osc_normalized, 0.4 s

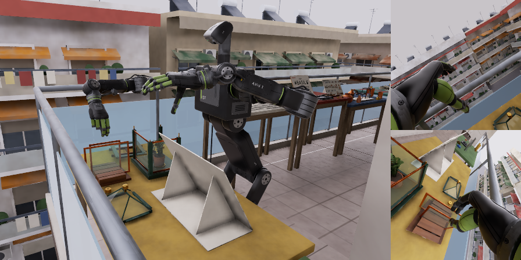R 602 -120 216, 0 1 -100, 0 100 1, 18, tips 15 30 124, 24 63 125, 6 63 125, -10 40 66, -21 39 60. L 535 332 441, 54 -31 -78, -78 16 -60, 96, tips 15 12 123, 21 -106 124, 4 -106 125, -13 -107 122, -28 -104 102. Base. Camera 913 1116 609, -53 -80 -29, -84 54 3

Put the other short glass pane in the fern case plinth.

[0.000, 0.020, -0.113, -0.018, 0.002, -0.010, 0.63, 0.000, 0.000, 0.000, 0.000, 0.000, 0.000, 0.000, 0.000, 0.000, 0.000, 0.000, 0.000, 0.000, 0.000, 0.000, -0.002, -0.001, 0.001, 0.000, 0.000, 0.000, -1.00, 0.000, 0.000, 0.000, 0.000, 0.000, 0.000, 0.000, 0.000, 0.000, 0.000, 0.000, 0.000, 0.000, 0.000, 0.000, 0.000, 0.000, 0.000]
